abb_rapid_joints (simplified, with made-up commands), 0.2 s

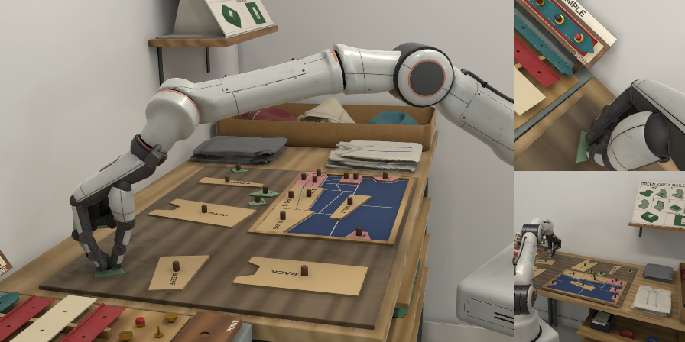R joints -48 49 52 -24 50 5, 626 622 38, 0 0 -100, 81 59 0, 2, tips 22 54 178, 34 76 179, 9 78 179, -14 58 94, -30 56 85. Torso joints 347. Base. Camera -323 1276 503, 65 -71 -27, -75 -66 -3
MoveAbsJ [-48.2,49.1,51.7,-24.1,50.3,4.7], v10, fine, tool0;
g_MoveTo 1.6;
Set_thumb [21.7,54.2,177.8];
Set_index [34.3,75.8,178.8];
Set_middle [9.2,78.5,179.2];
Set_ring [-13.9,57.5,93.8];
Set_little [-30.1,55.6,84.6];
Set_torso [347.1];
Set_base [0.0,0.0,0.0];

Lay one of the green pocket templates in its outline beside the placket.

MoveAbsJ [-48.1,48.4,50.5,-24.3,52.5,3.4], v100, fine, tool0;
g_MoveTo 0.0;
Set_thumb [21.7,57.2,175.7];
Set_index [34.0,76.4,177.6];
Set_middle [9.1,77.6,177.7];
Set_ring [-13.9,57.5,90.8];
Set_little [-30.1,55.6,81.6];
Set_base [-0.1,-0.2,0.0];
